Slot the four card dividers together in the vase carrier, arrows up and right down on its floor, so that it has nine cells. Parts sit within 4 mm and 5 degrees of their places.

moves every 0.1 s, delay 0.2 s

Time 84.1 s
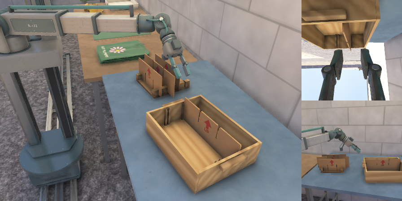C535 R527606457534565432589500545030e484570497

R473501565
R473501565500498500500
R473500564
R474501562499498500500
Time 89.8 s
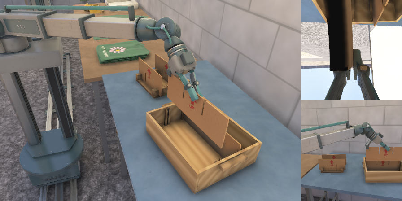C535 R532594395536565433588500547003e489559444

hold
R500500500
hold
R500505500
R500514500
R500521500
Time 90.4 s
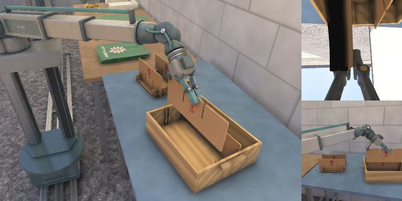C535 R532596395536565433588500547003e489561444

R500524499
R500523500
R500522500
R500524500
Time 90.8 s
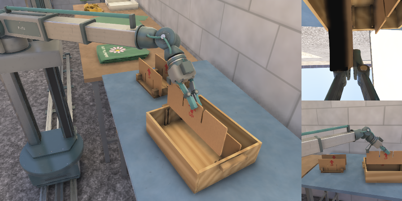C535 R532602395536565433588500547003e489566444

R500529500
R500535500
R500539500
R500538500
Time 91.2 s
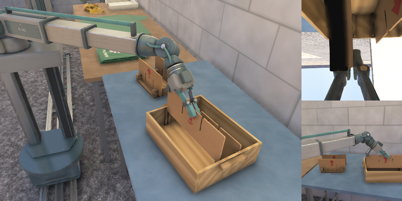C535 R532610395536565433588500547003e489574444

R500533500
R500524500
R499515500
R500506500500500500512
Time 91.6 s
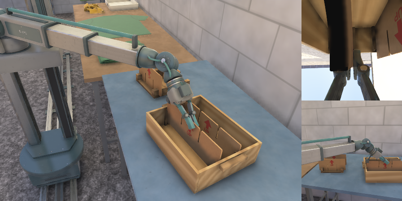C535 R532623395536565433588500547003e489585444

hold
R500500500
hold
R500499500
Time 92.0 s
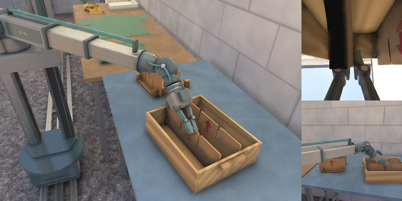C535 R532626394536565433588500547009e489588444

hold
hold
hold
hold
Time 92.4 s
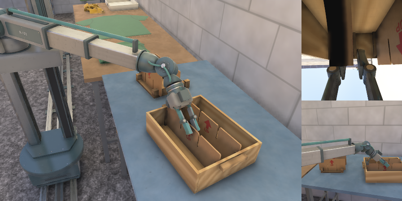C535 R532626394536565433588500547018e489588444

hold
hold
R500490500500500500503
R500478500500500500508
R500461500
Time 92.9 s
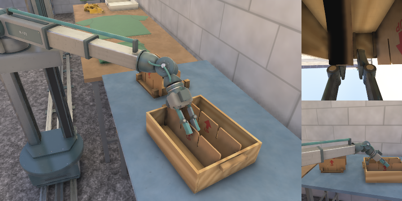C535 R532626394536565433588500547018e489588444

R499448502501501499505
R496444511504506494500
R492447522508513487500
R487465538513522479500
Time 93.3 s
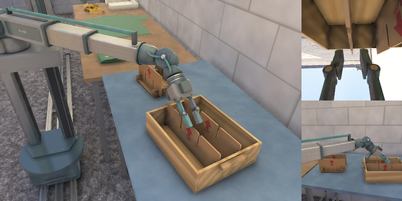C535 R532615395536565433588500547030e489578444

R482484551517530472500
R480498560520534468500
R479503562521537466500
R479505563521537466500
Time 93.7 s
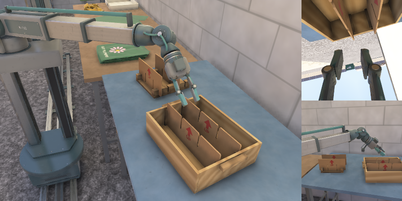C535 R528601405535566434594476526030e485565453

R479505563521538466500
R478505564521538466500
R478505564521539466500
R478505564520539466500
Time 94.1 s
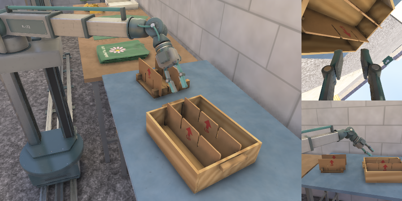C535 R521603427534568435577440477030e478566472

R478505564520539466500
R478505564520539466500
R478505564520539466500
R478505564520538467500
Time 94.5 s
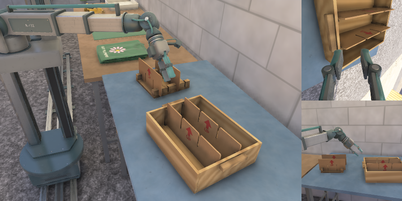C535 R513604449533570436529429436030e470566491

R478505564520538467500
R478505564520538467500
R478505564520538467500
R479505562519537469500
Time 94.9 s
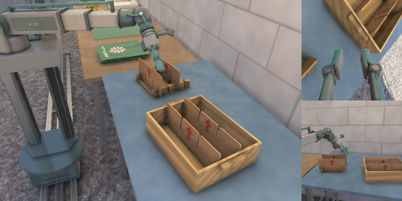C535 R506606471533571438470445422030e463567509

R480504557517535471500
R484503546514528477500
R488503534511521483500
R494502519507512490500
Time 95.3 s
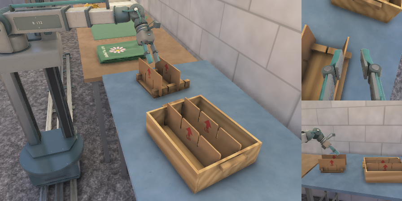C535 R499607492533572439425482437030e455568527

hold
hold
hold
hold
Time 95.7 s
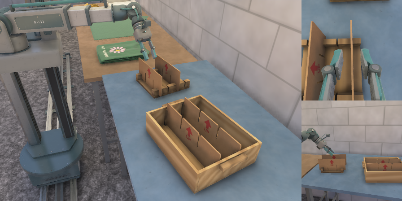C535 R496608501533573440413500451030e452568534

R500508500
R500517500
R500528500
R500532500
R500531500
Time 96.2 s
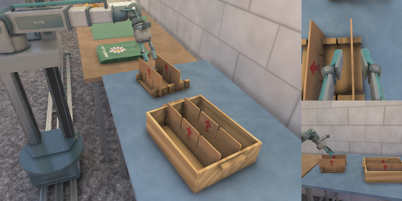C535 R496610501533573440413500452030e452570534

R500525500500500500470
R500517501
R500509501
hold
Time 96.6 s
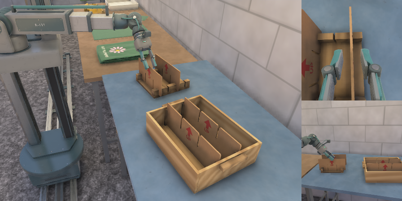C535 R496621501533573440412500452030e452579534

hold
hold
hold
hold
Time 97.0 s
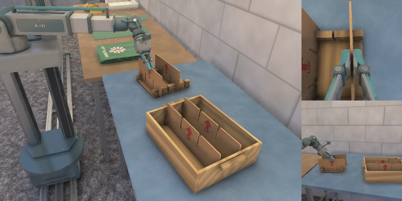C535 R496623501533573440413500452003e452581534

hold
R500490500
R500479500
R500462500
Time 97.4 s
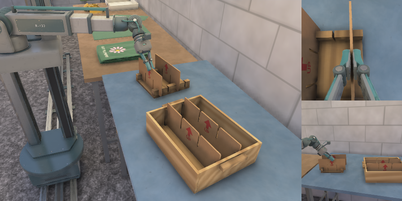C535 R496623501533573440413500452003e452581534

R500449499
R500440499
R500436498
R503437493499496500500
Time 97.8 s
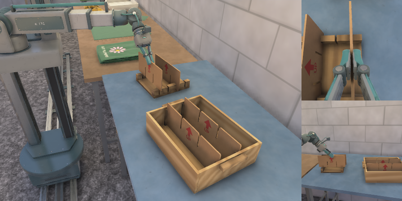C535 R496612501533573441413500452003e452572534

R507443484499492500500
R513461472499486500500
R518479462500482500500
R521493457500478499500
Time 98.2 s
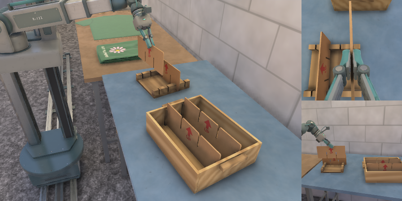C535 R496591499535573442414500448003e452554531

R521499455500477499500
R520501454500477499500
R520501454500477500500
R521501454500477500500
